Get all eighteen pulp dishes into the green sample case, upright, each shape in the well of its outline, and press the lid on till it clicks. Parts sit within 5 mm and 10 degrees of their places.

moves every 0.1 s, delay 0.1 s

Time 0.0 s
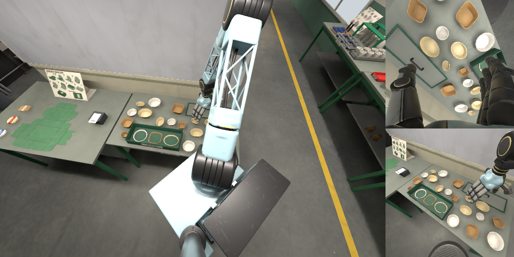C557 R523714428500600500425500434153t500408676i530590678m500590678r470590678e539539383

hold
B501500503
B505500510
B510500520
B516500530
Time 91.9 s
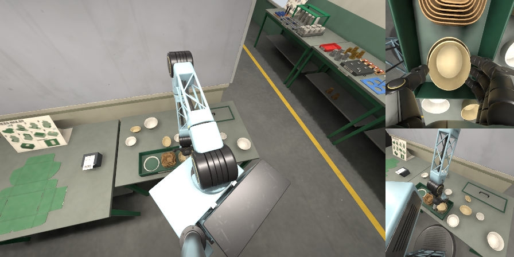C557 R488774363500600502481498598095t500439676i530553678m500558678r470551678e484599409

hold
Rt500494499
Rt500495500i500505500m500505500r500505500
Rt500498500i500505500m500505500r500505500
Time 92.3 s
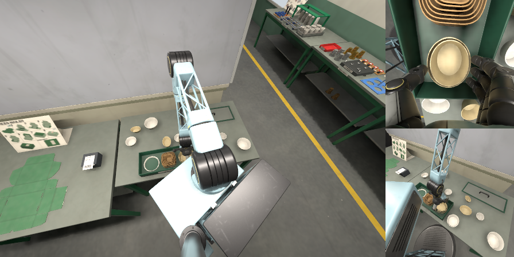C557 R488774363500600502481498598104t500435675i530557678m500562678r470555678e484599409

Ri500505500r500505500
Rt500499501i500504500m500503500r500505500
Ri500503500m500503500
hold
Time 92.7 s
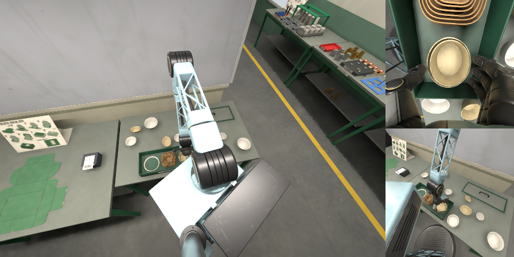C557 R488774363500600502481498598111t500433675i530562678m500566678r470560678e484599409

Rt500498500
Rt500499500
hold
R500498500t500503500m500499500r500502500
R502486501m500496500
R506474504t500505500i500499500m500499500r500500499
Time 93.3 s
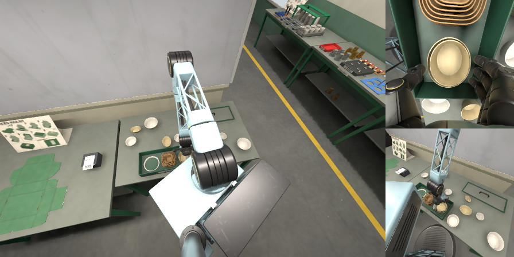C557 R488774363500600502481498598114t500431676i530564678m500568678r470562678e484599409

R519470513500499500500t500501500i500501500r500501500
R533476523i500501500m500501500
R544487532500498500500m500498500
R548495535
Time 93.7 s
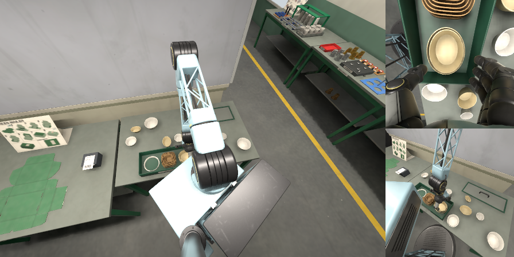C557 R495764368500600502480498598110t500434676i530564678m500567678r470564678e492586408

R549499536500498500500
R548500536500498500500
R549500536500498500500m500499500
R548501536500498500500
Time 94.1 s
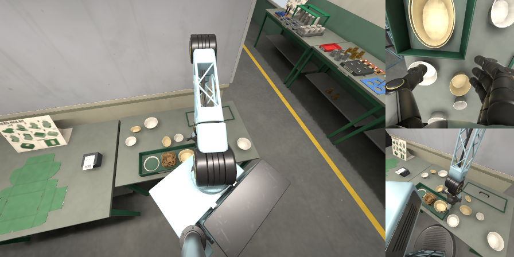C557 R514762382499600502477498597108t500434676i530564678m500565678r470564678e513581409

R546504534500498500500
R541508530
R530514523500499500500
R519517514
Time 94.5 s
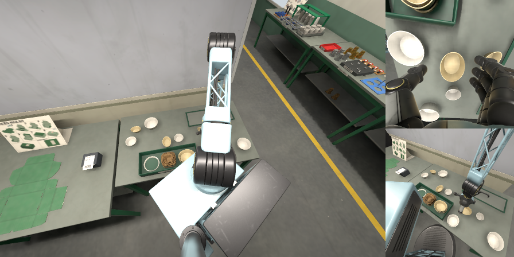C557 R533764395499600502475498597108t500434676i530564678m500564678r470564678e532580408

R508512507
hold
R500500500
hold
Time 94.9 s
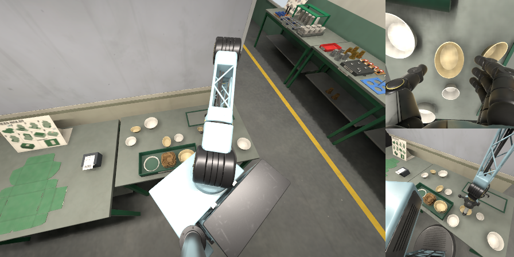C557 R538769399499600501474498597108t500434676i530564678m500564678r470564678e537584408

hold
hold
R499510500t500503500i500497500m500497500r500497500
R499520501500500499500t500505500i500495500m500495500r500496500
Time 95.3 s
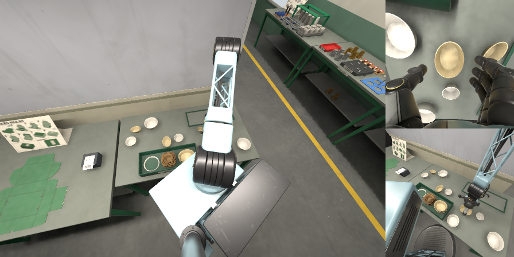C557 R538769399499600502474498597108t500434676i530564678m500564678r470564678e537584409

R499525501r500496500
R499522501i500495500m500495500r500496500
R500517500t500502500i500495500m500495500r500496500
R501511499t500502500i500495500m500495500r500496500
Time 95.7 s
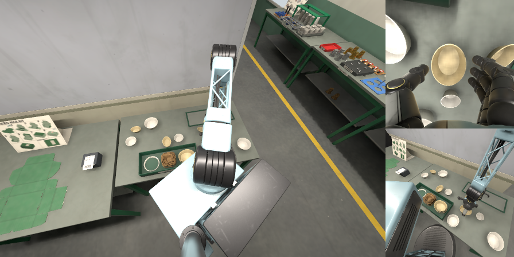C557 R537778400500600501474499597098t500438676i530559678m500559678r470560678e535593411

R500506500t500503500i500495500m500495500r500495500
R500502500t500503500i500495500m500495500r500495500
Rt500504500i500495500m500495500r500495500
Rt500504500i500495500m500495500r500495500
